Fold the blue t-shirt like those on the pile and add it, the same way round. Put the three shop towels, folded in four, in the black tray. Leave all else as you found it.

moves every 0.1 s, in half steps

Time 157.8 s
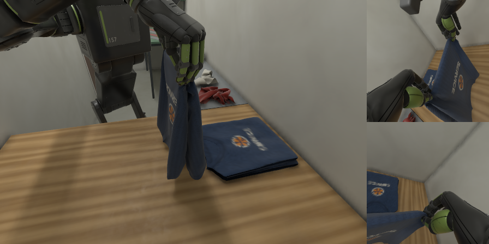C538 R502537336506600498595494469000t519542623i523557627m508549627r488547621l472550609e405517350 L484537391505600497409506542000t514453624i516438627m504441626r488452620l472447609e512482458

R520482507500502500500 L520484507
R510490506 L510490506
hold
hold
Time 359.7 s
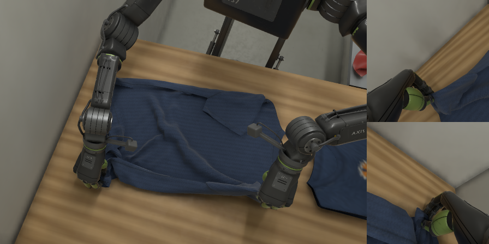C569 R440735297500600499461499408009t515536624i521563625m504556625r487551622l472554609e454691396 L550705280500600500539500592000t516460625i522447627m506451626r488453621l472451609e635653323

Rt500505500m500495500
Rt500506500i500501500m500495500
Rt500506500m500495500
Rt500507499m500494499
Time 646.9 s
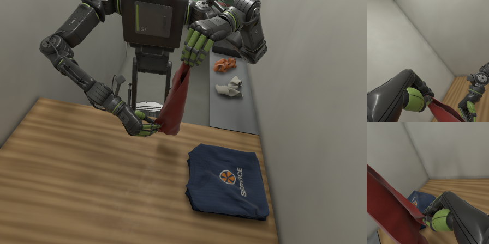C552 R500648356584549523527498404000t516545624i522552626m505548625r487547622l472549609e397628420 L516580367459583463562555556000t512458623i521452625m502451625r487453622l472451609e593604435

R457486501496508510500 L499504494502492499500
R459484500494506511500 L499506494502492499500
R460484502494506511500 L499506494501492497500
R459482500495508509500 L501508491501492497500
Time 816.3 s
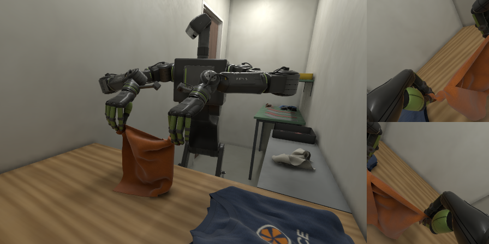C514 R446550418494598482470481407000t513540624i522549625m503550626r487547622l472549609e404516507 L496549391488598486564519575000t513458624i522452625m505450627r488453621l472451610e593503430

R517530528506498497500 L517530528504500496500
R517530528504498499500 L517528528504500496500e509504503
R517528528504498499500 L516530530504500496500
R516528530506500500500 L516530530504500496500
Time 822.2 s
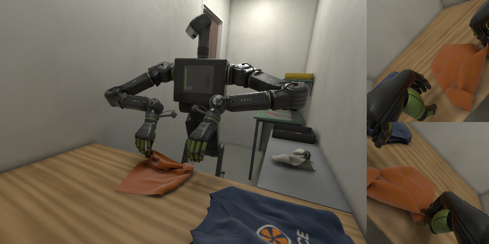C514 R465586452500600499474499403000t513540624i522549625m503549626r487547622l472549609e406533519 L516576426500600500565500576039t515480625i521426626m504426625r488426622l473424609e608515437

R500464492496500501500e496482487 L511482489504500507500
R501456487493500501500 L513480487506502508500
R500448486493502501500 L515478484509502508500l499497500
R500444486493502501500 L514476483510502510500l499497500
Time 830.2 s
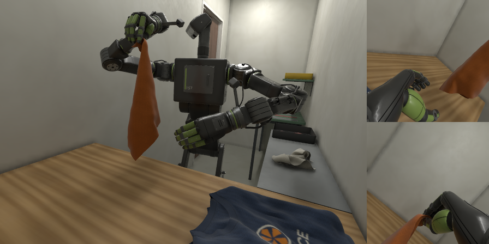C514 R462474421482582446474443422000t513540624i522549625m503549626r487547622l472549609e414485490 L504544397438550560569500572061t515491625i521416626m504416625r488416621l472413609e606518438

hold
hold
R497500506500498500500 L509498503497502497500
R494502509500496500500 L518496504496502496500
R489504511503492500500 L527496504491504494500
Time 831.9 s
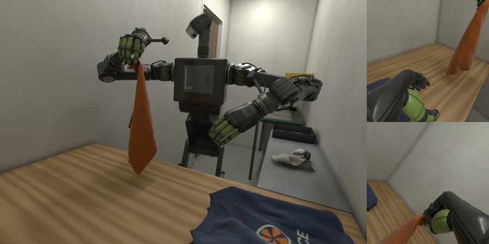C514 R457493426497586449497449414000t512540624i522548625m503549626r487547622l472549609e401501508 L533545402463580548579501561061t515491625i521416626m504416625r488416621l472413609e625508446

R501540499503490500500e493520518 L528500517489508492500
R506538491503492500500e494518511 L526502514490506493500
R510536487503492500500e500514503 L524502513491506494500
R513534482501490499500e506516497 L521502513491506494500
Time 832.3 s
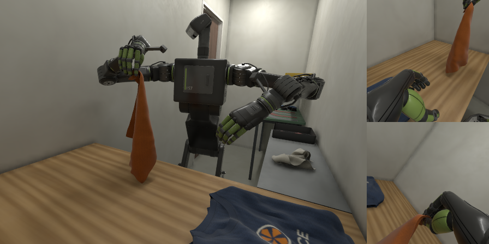C514 R458501424501587451503451413000t512540624i522548625m503549626r487547622l472549609e400505511 L539546405470585543582501557061t515491625i521416626m504416625r488416621l472413609e629507449

R515536476501490499500 L520504514491506494500
R517536474503492500500 L517504514493504493500
R517534474503492500500 L516502513491504494500
R515532476500492500500 L514502511491506494500
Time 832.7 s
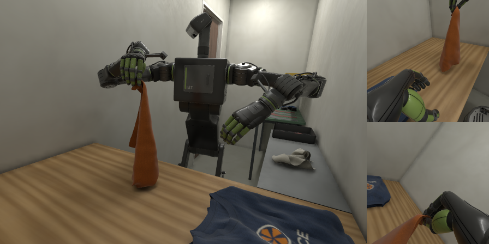C514 R461509418504588453509453412000t512541624i522548625m503549626r487547622l472549609e402509508 L543548407475589538584501554061t515491625i521416626m504416625r488416621l472413609e632505451

R515532479500492500500 L513502510491506494500
R514532480503494500500 L511502508493504496500
R514534480503496500500 L511500508494504497500
R514534477500496500500 L510502510497504497500
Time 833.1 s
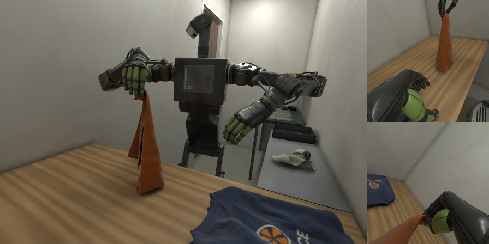C514 R465517413506589455513454412000t512541624i522548625m503549626r487547622l472549609e405513505 L546549408479592534586501551061t515491625i521416626m504416625r488416621l472413609e634505453

R515534479500496500500 L509502508497504497500
R514534480503496500500 L510502507496504499500
R514532480503496500500 L510500507494504497500
R513532479501496501500 L507500507494502497500
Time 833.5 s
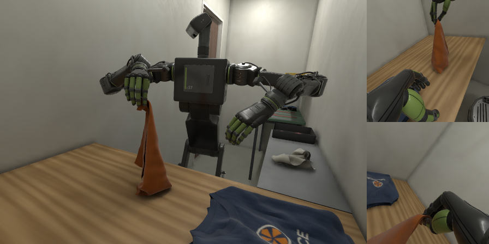C514 R468525408508590456516456412000t512541624i522548625m503549626r487547622l472549609e408517502 L548549409482593532588501548061t515491625i521416626m504416625r488416621l472413609e635504455

R513534479501496501500 L506500506496502499500
R514532480500496500500 L504500507497504497500
R514532480501496499500 L504500507496504496500
R514530480501496499500 L503500506494504497500
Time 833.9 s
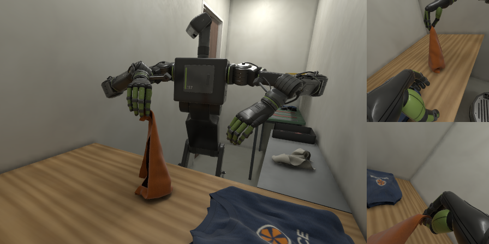C514 R471533403509590458518457412000t512541624i522548625m503549626r487547622l472549609e411520499 L550550410485594530589500546061t515491625i521416626m504416625r488416621l472413609e636504455

R511526483501496501500 L503500503
R510520487 L501500504499502499500
R506514491500498500500 L500498503499502499500
R503506497e503500494
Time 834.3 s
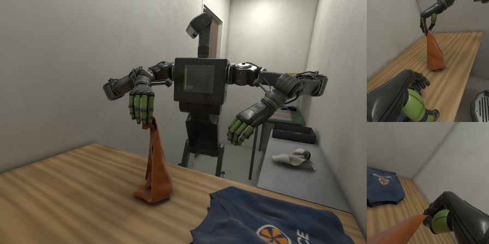C514 R474538400509591459521458412000t512541624i522548625m503549626r487547622l472549609e413522497 L550551410486595528590500544061t515491625i521416626m504416625r488416621l472413609e636504456

Re499494496
L499498504
hold
hold
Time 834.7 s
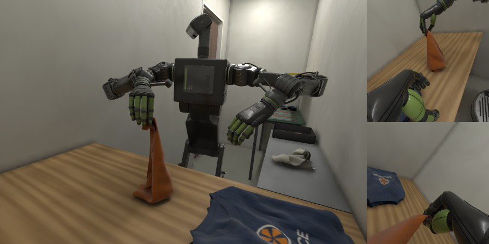C514 R474538400509591459521458412000t512541624i522548625m503549626r487547622l472549609e413522496 L550551410486595528590500544061t515491625i521416626m504416625r488416621l472413609e636505456

hold
L497498503
L496498501
hold
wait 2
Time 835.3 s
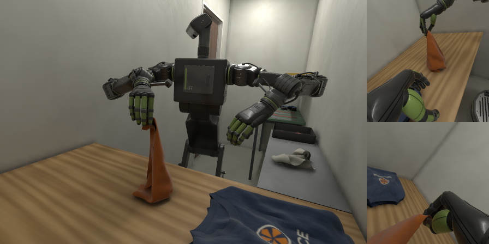C514 R474538400509591459521458412000t512541624i522548625m503549626r487547622l472549609e413522496 L550551410486595528590500544061t515491625i521416626m504416625r488416621l472413609e636505455

R503502494
R507508487
R510514479
R511518474500498500500
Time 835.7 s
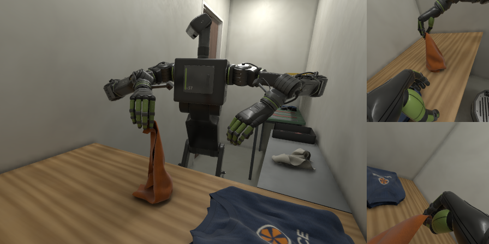C514 R476540396509591459521458412000t512541624i522548625m503549626r487547622l472549609e415523494 L550551410486595528590500544061t515491625i521416626m504416625r488416621l472413609e636505455

R512522470
R514524469500498500500
R515526467
R515526467499498499500
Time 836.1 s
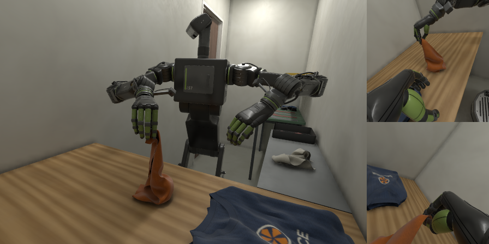C514 R479546388510591460522458412000t512541624i522548625m503549626r487547622l472549609e420525489 L550551410486595528590500544061t515491625i521416626m504416625r488416621l472413609e636505455

R514528469
R514528469500498500500
R512528470500498500500
R512528470
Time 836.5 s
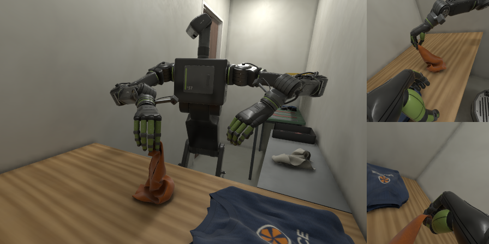C514 R482553381511591460524458412000t512541624i522548625m503549626r487547622l472549609e426526485 L550551410486595528590500544061t515491625i521416626m504416625r488416621l472413609e636505455

R512530470
R514530469
R514530472
R514530472
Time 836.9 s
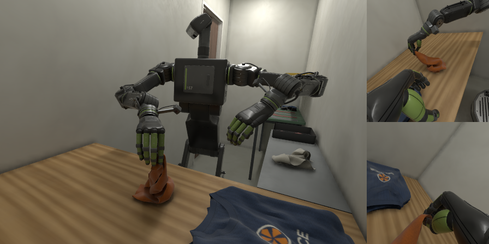C514 R486560374511591460524458412000t512541624i522548625m503549626r487547622l472549609e434528481 L550551410486595528590500544061t515491625i521416626m504416625r488416621l472413609e636505455

R511530472
R511532472
R513534473
R513534476
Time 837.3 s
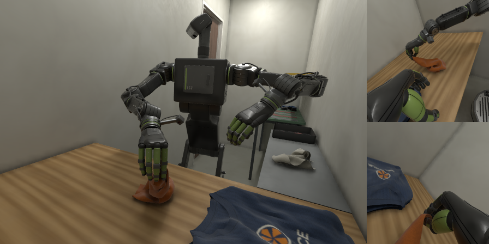C514 R489568367511591460524458412000t512541624i522548625m503549626r487547622l472549609e442529477 L550551410486595528590500544061t515491625i521416626m504416625r488416621l472413609e636505455

R511534477
R510536479
R510536482
R508538483e549488478
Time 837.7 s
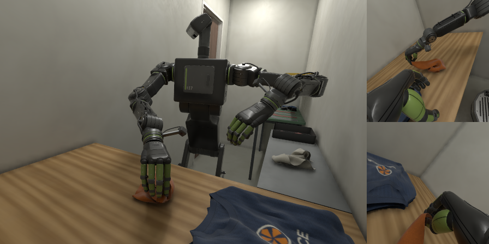C514 R491576362511591460524458412000t512541624i522548625m503549626r487547622l472549609e451530473 L550551410486595528590500544061t515491625i521416626m504416625r488416621l472413609e636505455

R508538486500498500500e552482478
R506532489e555484481
R504524493
R503516497
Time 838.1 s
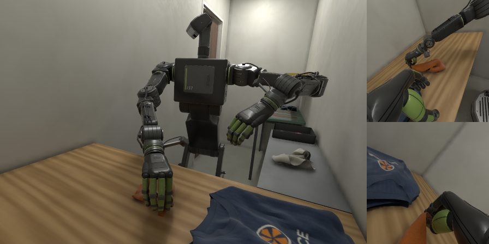C514 R492583358511591460524458412000t512541624i522548625m503549626r487547622l472549609e462527470 L550551410486595528590500544061t515491625i521416626m504416625r488416621l472413609e636505455

R503508503
hold
R500496506
hold
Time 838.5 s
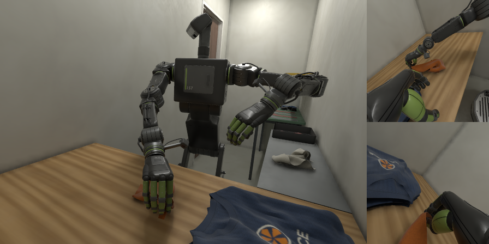C514 R492584358511591460524458412000t512541624i522548625m503549626r487547622l472549609e466527469 L550551410486595528590500544061t515491625i521416626m504416625r488416621l472413609e636505455

hold
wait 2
R496500507
R494506509499502499500
R492514511
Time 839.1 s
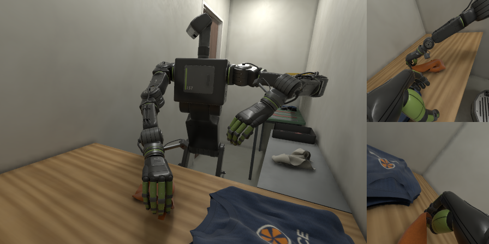C514 R492585358511591459524458412000t512541624i522548625m503549626r487547622l472549609e466528470 L550551410486595528590500544061t515491625i521416626m504416625r488416621l472413609e636505455

R490518516500502500500
R489522517500504500500
R490522516
R492520514
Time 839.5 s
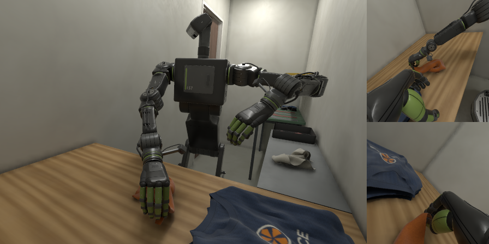C514 R490591361510591459522458412000t512541624i522548625m503549626r487547622l472549609e465531471 L550551410486595528590500544061t515491625i521416626m504416625r488416621l472413609e636505455

R492520514499502499500
R493516513
R493508510500502500500
R497502509
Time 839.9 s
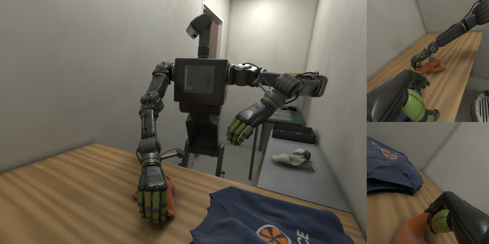C514 R488595362510591459520458412000t512541624i522548625m503549626r487547622l472549609e465533472 L550551410486595528590500544061t515491625i521416626m504416625r488416621l472413609e636505455

hold
R500496506
hold
Rt507534482i497481490m502489494
Rt506523489i498490495m501496496r500506501l499506501
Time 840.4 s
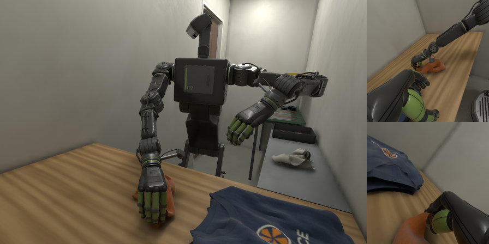C514 R488595362510591459520458412000t512541624i522548625m503549626r487547622l472549609e465533472 L550551410486595528590500544061t515491625i521416626m504416625r488416621l472413609e636505455

Rt504500498i499508500m501511500r500513501l499515501
Rt503484501i500518501m500519500r499520500l500521500
Rt504480501i500520500m501516500r500515500
Ri500515499m501511499r501508499l501506499
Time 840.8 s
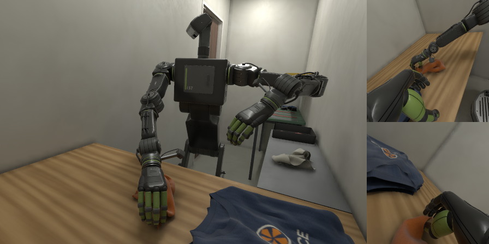C514 R488595362510591459520458412014t515533624i521561626m503564626r487563622l471567610e465533472 L550551410486595528590500544061t515491625i521416626m504416625r488416621l472413609e636505455

Rt500494500i500506500r501505499l501504499
Rm500502500
hold
Ri500499500
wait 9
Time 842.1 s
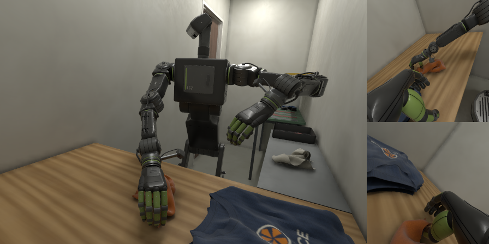C514 R488595362510591459520458412033t515523624i521570626m504571625r488571621l472573609e465533472 L550551410486595528590500544061t515491625i521416626m504416625r488416621l472413609e636505455

R499488504e490490496
R500478503e479486496
R497466503
R499460504500500500500
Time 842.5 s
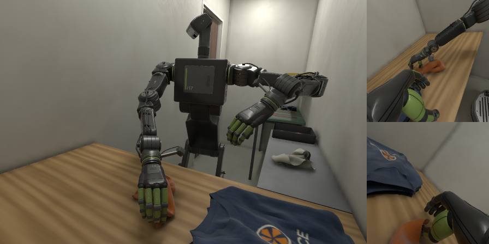C514 R489592362510591459521458412033t515523624i521570626m504571625r488571621l472573609e461531472 L550551410486595528590500544061t515491625i521416626m504416625r488416621l472413609e636505455

R497454506
R497454506
R497458509501504501500
R497460511504506501500
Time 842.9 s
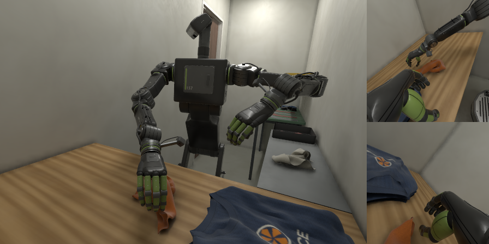C514 R488583362509591459520458411033t515523624i521570626m504571625r488571621l472573609e454531473 L550551410486595528590500544061t515491625i521416626m504416625r488416621l472413609e636505455

R493462518507508501500
R489462523507508501500
R486464528507508501500
R485466533504508501500
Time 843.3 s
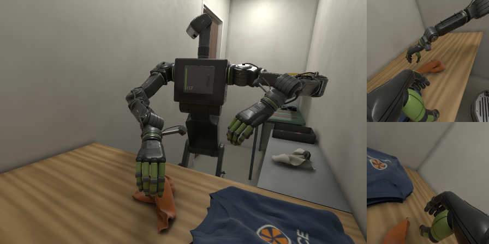C514 R486575366506593464515463408033t515523624i521570626m504571625r488571621l472573609e447531475 L550551410486595528590500544061t515491625i521416626m504416625r488416621l472413609e636505455

R486472528504506501500
R489482523
R496488513503502500500
hold
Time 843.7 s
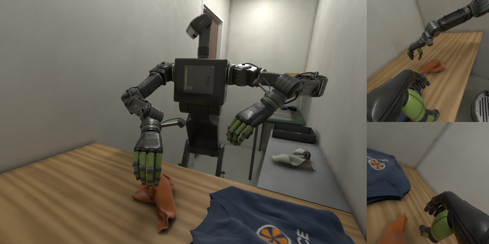C514 R484571371504594466512465407033t515523624i521570626m504571625r488571621l472573609e442531478 L550551410486595528590500544061t515491625i521416626m504416625r488416621l472413609e636505455

R500498503
hold
hold
hold
R494492511501502499500t500496500i500504500m500504500r500504500l500504500 L492498500497500500500t500490500i500510500m500510500r500505500l500505500
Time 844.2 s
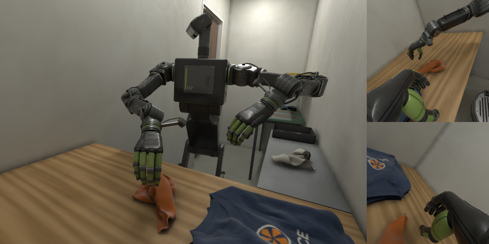C514 R484571371504594466512466407033t515523624i521570626m504571625r488571621l472573609e442531478 L550551410486595528590500544061t515491625i521416626m504416625r488416621l472413609e636505455

R487488521503504500500 L484498493496502499500t500495500i500501500m500501500
R483484531506508500500t500497500 L477496489494502497500t501484498i500507499m501504499r500506500l500506500e483494480
R481484537507510499500 L470498485493502496500t500496500m500505500r500505500l500505500e474498475
R478482543508512500500 L466498480490502496500m500504500r500504500l500504500e474500475
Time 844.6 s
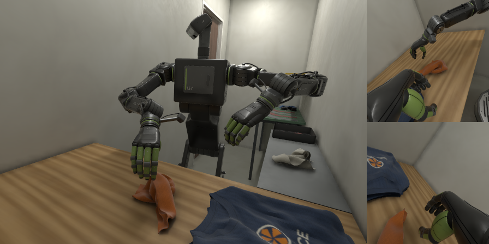C514 R481569377503595469507469405040t515519624i521574626m504575625r488574621l472577609e437531480 L546551407488596525590500543040t516478624i521424625m504422625r488422622l472421609e632504452

R474480547508512500500 L464500479490502496500i501500500m500500501e469504472
R475486551511512500500 L464502479491502494500t500488498i500506500m500501500e464508471
R476484550510512501500 L462500479490502496500t500500499i500499500m501500500r500501500e466502472
R476492550511514500500 L462504479490502496500t500503500i500499500m500502500
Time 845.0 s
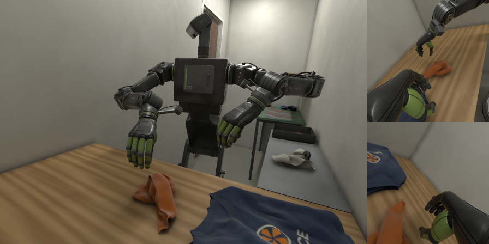C514 R475566387500597476498476403040t515519624i521574626m504575625r488575621l472577609e430531485 L538552402491598518591500541034t515474623i521428625m504424625r488425622l472423609e626505446

R474492550510514499500 L463502478490502496500i500498500
R475492548510512499500e475494517 L463502478490504496500
R476498550511512500500e478494517 L462504476490502499500
R476498550510514499500e479498519 L462508476489502500500
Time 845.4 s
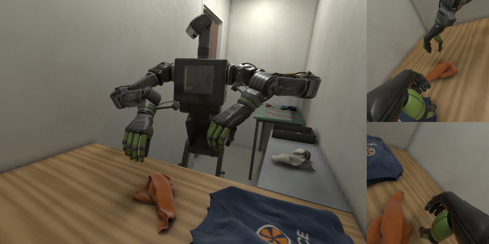C514 R470565397498599483488483402040t515519624i521574626m504575625r488575621l472577609e424531489 L530553396494599512592501540040t515480624i521426625m504425625r488425622l472423609e618506441

R475500551510514499500 L463510478490502501500
R475504551510514499500 L463514478490502501500
R476506550511514497500 L462514476490502501500
R476508550511514497500 L463518478490502501500
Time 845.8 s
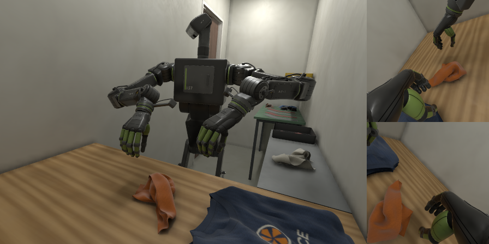C514 R465567408499600490477490403040t515519624i521574626m504575625r488575621l472577609e420531494 L522556390493600505592504538040t515480624i521426625m504425625r488425622l472423609e611508437

R476510550510514499500 L463520478490500501500
R478510545510512499500 L466520480490500501500
R481510540508510497500 L469518480490502501500
R485508533507508499500 L476514485493502501500
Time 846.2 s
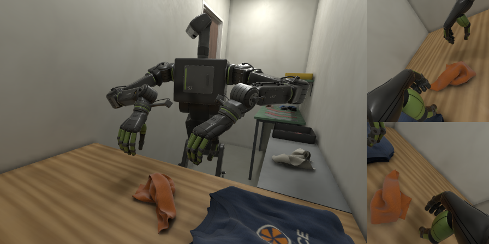C514 R460569417500600497469497405040t515519624i521574626m504575625r488575621l472577609e416532500 L515560385493600499593507537040t515480624i521426625m504425625r488425622l472423609e604511435

R489508526506508500500 L482510490496500501500
R496504516 L491506494
hold
hold
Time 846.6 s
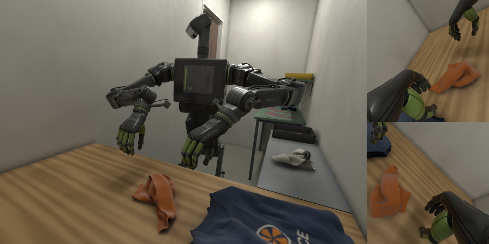C514 R458570421500600500465500406040t515519624i521574626m504575625r488575621l472577609e415533501 L512563383492600497593509536040t515480624i521426625m504425625r488425622l472423609e601512434

hold
hold
L500496503
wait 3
R496496504 L499496504499504499500t500503500i500497500m500497500r500497500l500497500
R490496504 L496498507499510499500
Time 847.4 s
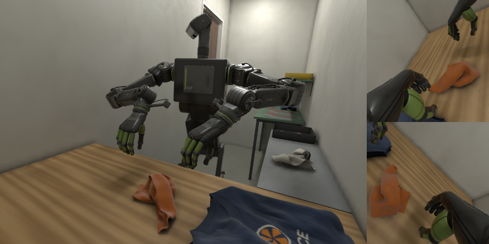C514 R458570421500600500465500406040t515519624i521574626m504575625r488575621l472577609e415533501 L512562383492600497593508534043t515482624i521424625m504424625r488424622l472421609e601512434

R484496504 L492498511499516499500l500498500
R480494506500498500500 L489500514500518497500
R479492507 L485498516500520497500
R476492507 L482498519500522497500
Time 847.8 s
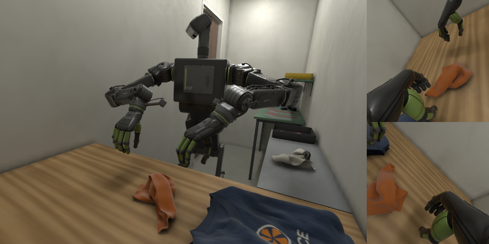C514 R453569422500600500466500406040t515519624i521574626m504575625r488575621l472577609e413532504 L509563386494600497598507521046t515483624i521423625m504422625r488422622l472420609e599513433

R476492507e485486513 L480500520501524496500e472498492
R476494507500498500500 L479502521501524496500
R477494506 L479500521500524497500
R477494506500498500500 L478502523500524497500
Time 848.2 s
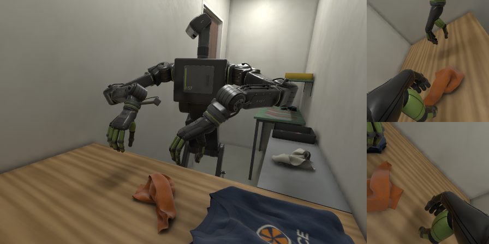C514 R448568423500600500467500406040t515519624i521574626m504575625r488575621l472577609e410529507 L505563390496600499600504503046t515483624i521423625m504422625r488422622l472420609e593513432

R477494506 L478502523501524496500
R476496504 L476504524500524494500
R476496504500498500500 L473502524499524496500
R479496504 L473504524500524497500
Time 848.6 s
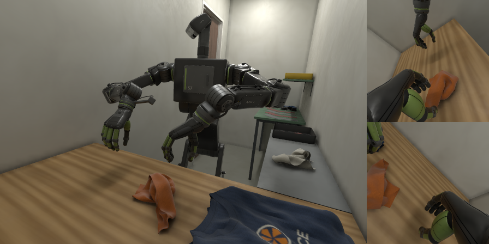C514 R443568423500600500468500405040t515519624i521574626m504575625r488575621l472577609e407528510 L499564395499600499599501485046t515483624i521423625m504422625r488422622l472420609e586513431

R477496506 L473504527500522497500
R477496506 L472504529500522497500
R476498504500498500500 L468504533500524500500
R475498503 L462508536500524500500
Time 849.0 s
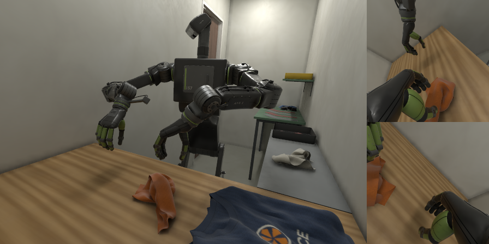C514 R437568424500600500469500405040t515519624i521574626m504575625r488575621l472577609e405527513 L492566401500600499595500468046t515483624i521423625m504422625r488422622l472420609e578515431

R476498502500498500500 L457510541500524500500e451502502
R475496503 L452510543500524500500
R475498503 L452512543500524500500
R476498502500498500500 L455516543500524500500
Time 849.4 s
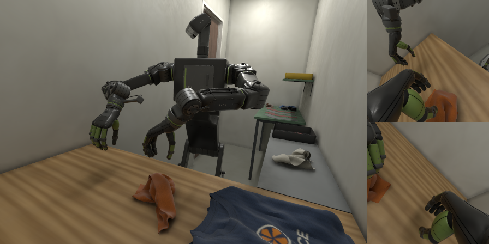C514 R432568424500600500470500405040t515519624i521574626m504575625r488575621l472577609e404525516 L481569410500600500587500451046t515483624i521423625m504422625r488422622l472420609e567516432

R479496502 L458518540500524500500
R482496502 L462520536500524500500
R483498503500498500500 L469522529500524500500
R486498503 L479524521500522500500
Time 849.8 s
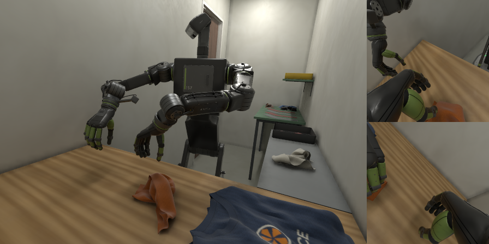C514 R427568424501600500471501404040t515519624i521574626m504575625r488575621l472577609e402524518 L473574417500600500577500436046t515483624i521423625m504422625r488422622l472420609e556518435

R489496503 L490526513500516500500
R494496503 L499528504499510501500
R497496503 L503528503499506501500
R499498501 L503524503
